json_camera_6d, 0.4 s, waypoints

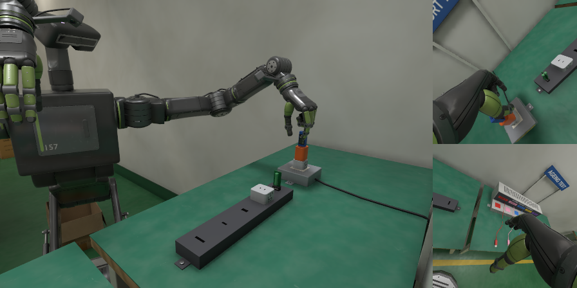R -324 -60 450, -1 96 28, 44 26 -86, 96, tips 15 -12 123, 21 106 124, 4 106 125, -13 107 122, -28 104 102. L 246 -32 780, 0 96 27, -56 -22 80, 22, tips 15 -22 125, 15 -73 126, 6 -44 74, -10 -40 66, -22 -39 60. Base. Camera 358, 1 -96 -28
{"right": {"position": [-0.324, -0.060, 0.450], "rotation": [0.897, -0.117, 0.427, 0.443, 0.258, -0.859], "gripper": 0.096, "thumb": [0.015, -0.012, 0.123], "index": [0.021, 0.106, 0.124], "middle": [0.004, 0.106, 0.125], "ring": [-0.013, 0.107, 0.122], "little": [-0.028, 0.104, 0.102]}, "left": {"position": [0.246, -0.032, 0.780], "rotation": [-0.830, 0.150, -0.536, -0.557, -0.220, 0.801], "gripper": 0.022, "thumb": [0.015, -0.022, 0.125], "index": [0.015, -0.073, 0.126], "middle": [0.006, -0.044, 0.074], "ring": [-0.010, -0.040, 0.066], "little": [-0.022, -0.039, 0.060]}, "base": [0.000, 0.000, 0.000]}

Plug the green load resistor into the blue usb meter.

{"right": {"position": [-0.323, -0.059, 0.450], "rotation": [0.897, -0.117, 0.427, 0.443, 0.258, -0.859], "gripper": 0.096, "thumb": [0.015, -0.012, 0.123], "index": [0.021, 0.106, 0.124], "middle": [0.004, 0.106, 0.125], "ring": [-0.013, 0.107, 0.122], "little": [-0.028, 0.104, 0.102]}, "left": {"position": [0.174, 0.045, 0.696], "rotation": [-0.975, 0.059, -0.216, -0.224, -0.279, 0.934], "gripper": 0.022, "thumb": [0.015, -0.021, 0.125], "index": [0.015, -0.072, 0.126], "middle": [0.006, -0.044, 0.074], "ring": [-0.010, -0.040, 0.066], "little": [-0.021, -0.039, 0.060]}, "base": [0.000, 0.000, 0.000]}
